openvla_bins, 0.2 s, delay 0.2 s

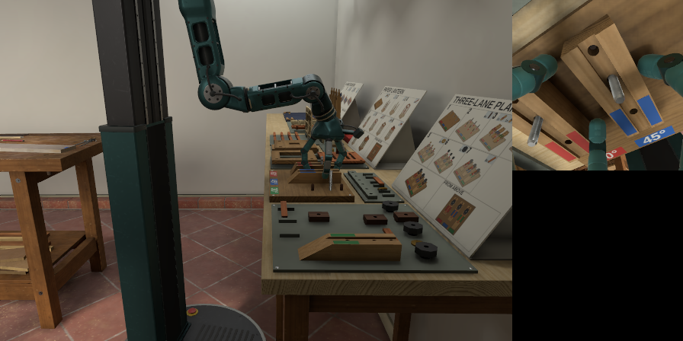R 198 -1 1050, -7 98 21, -89 3 -46, 80, tips 0 -48 153, 42 24 153, -42 24 153. Base. Camera 321, -1 -96 -26

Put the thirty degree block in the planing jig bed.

127 117 122 128 131 129 135 128 128 128 128 128 128 128 128 128 128 128 128
